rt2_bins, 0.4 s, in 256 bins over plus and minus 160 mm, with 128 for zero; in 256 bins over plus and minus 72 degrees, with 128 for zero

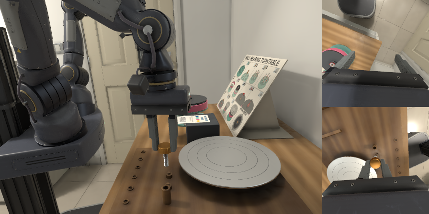R 352 -462 136, 0 0 -100, -89 46 0, 28. L 401 262 267, 0 0 -100, 0 100 0, 110. Base. Camera 282 -843 329, 17 95 -28, 98 -20 -8

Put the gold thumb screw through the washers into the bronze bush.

0 147 171 137 128 128 157 255 128 128 128 128 128 128 0 128 128 128
